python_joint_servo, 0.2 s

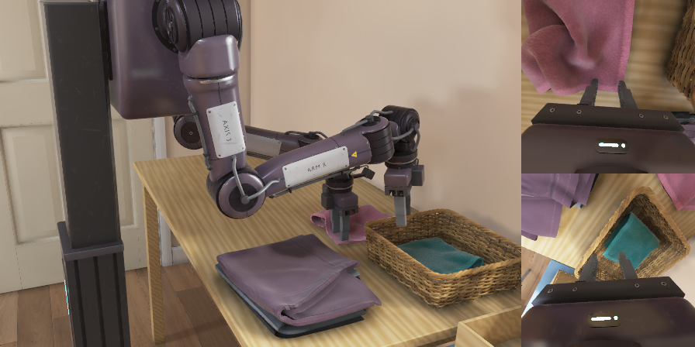R joints 7 -3 4 101 -18 -98 -118, 514 -220 162, 17 0 -98, 73 67 13, 39. L joints 17 -7 -29 65 2 -79 24, 506 9 24, 8 1 -100, -7 -100 -1, 37. Torso joints 853. Base. Camera -202 -1073 623, 38 86 -33, 91 -40 1
right.servo_j([0.128, -0.045, 0.078, 1.755, -0.322, -1.709, -2.062])
right.gripper.move(0.039)
left.servo_j([0.301, -0.120, -0.506, 1.135, 0.030, -1.384, 0.416])
left.gripper.move(0.037)
torso.move(0.853)
base.move(0.000, 0.000, 0.000)

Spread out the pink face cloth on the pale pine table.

left.servo_j([0.304, -0.122, -0.505, 1.107, 0.030, -1.359, 0.415])
